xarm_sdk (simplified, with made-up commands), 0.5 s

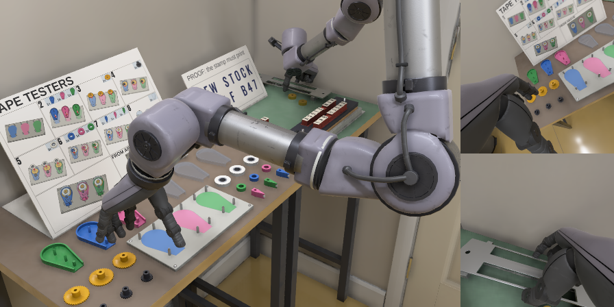R 352 -650 20, 30 -11 -95, -42 -91 -2, 37, tips 14 9 125, 23 78 126, 5 43 68, -11 40 60, -27 37 55. L 338 334 167, -19 1 -98, -96 21 19, 96, tips 15 12 123, 26 -105 124, 5 -106 125, -16 -106 122, -40 -102 103. Base. Camera -23 907 708, 31 -80 -51, -94 -35 -2
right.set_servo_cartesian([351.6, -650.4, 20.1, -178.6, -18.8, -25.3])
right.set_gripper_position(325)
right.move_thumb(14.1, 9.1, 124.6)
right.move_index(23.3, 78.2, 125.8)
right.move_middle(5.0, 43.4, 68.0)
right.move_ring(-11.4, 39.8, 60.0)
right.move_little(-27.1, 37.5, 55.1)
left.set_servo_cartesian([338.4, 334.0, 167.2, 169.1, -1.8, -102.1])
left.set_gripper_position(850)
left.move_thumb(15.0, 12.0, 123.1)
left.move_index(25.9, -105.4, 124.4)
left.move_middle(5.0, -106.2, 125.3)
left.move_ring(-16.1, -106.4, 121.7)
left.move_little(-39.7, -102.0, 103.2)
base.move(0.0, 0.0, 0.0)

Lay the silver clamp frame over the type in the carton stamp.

right.set_servo_cartesian([328.0, -631.1, 78.3, -178.6, -18.8, -25.2])
right.set_gripper_position(181)
right.move_thumb(17.1, 34.8, 120.5)
right.move_index(21.3, 54.1, 119.8)
right.move_middle(5.0, 44.4, 63.0)
right.move_ring(-11.5, 41.1, 56.8)
right.move_little(-27.2, 38.8, 51.8)
